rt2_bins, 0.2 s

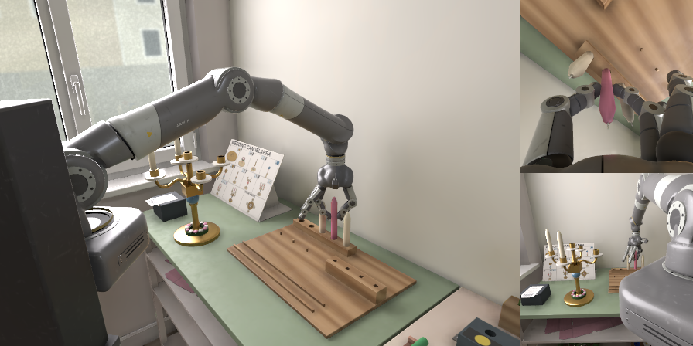R 577 -516 888, 0 0 -100, 8 100 0, 14, tips 0 -19 175, 30 104 172, 0 18 177, -30 106 172. Base. Camera -496 -482 1405, 93 18 -33, 18 -98 -5

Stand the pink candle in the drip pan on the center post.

0 128 128 142 128 128 128 255 128 128 128 128 127 129 128 128 128 128 128 128 128 128 128
